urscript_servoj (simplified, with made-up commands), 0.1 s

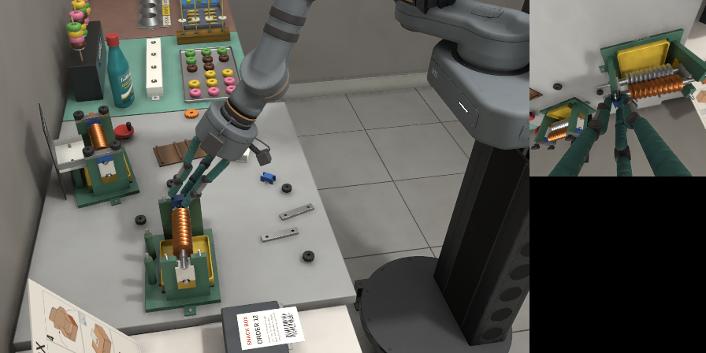R joints 46 -73 57 97 -113 18 98, 684 69 131, 56 0 -83, -42 86 -28, 22. Torso joints 805. Base. Camera 649 866 821, -12 -76 -64, -99 16 0
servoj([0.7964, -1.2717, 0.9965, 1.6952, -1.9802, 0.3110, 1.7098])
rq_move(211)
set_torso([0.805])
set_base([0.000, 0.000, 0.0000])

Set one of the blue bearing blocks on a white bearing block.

servoj([0.8055, -1.2818, 1.0096, 1.6844, -1.9857, 0.3122, 1.7161])
rq_move(216)
